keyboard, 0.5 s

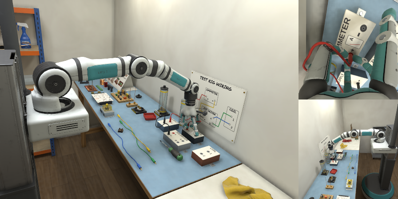R 285 608 1133, 7 100 -5, -99 8 7, 15, tips 0 -14 132, 106 -34 135, 14 12 132, -11 10 131, -105 -35 135. Base. Camera 665, 2 36 93, 100 -7 0

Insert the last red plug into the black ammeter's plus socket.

> a5 r7 z9 thumb 0 -3 0 index 3 0 -3 middle -2 2 1 ring 0 1 0 little -6 -2 -6
